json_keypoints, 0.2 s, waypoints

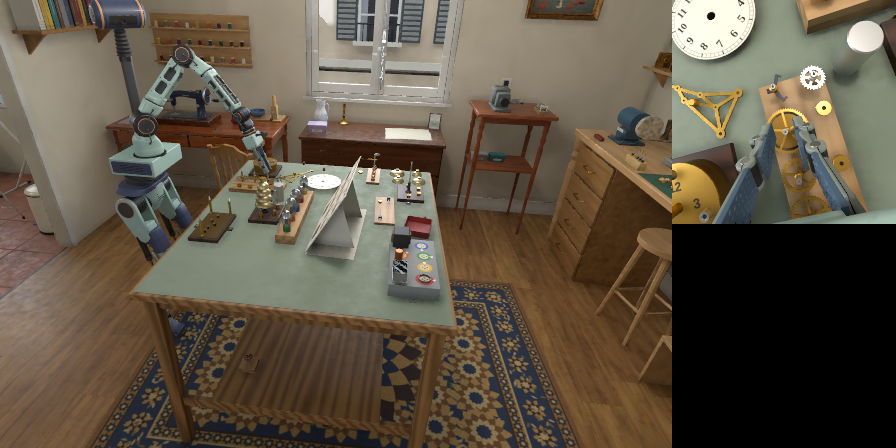R 565 129 107, 38 0 -92, -1 -100 0, 26. Base. Camera 1183 -1716 890, -12 86 -50, 99 15 2
{"arm": {"points": [518.8, 129.6, 217.9, 565.2, 152.4, 107.1, 564.8, 106.1, 107.2]}, "base": [0.0, 0.0, 0.000]}

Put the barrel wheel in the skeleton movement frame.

{"arm": {"points": [518.5, 129.9, 212.5, 564.8, 152.7, 101.7, 564.5, 106.4, 101.7]}, "base": [-0.1, -0.1, 0.000]}
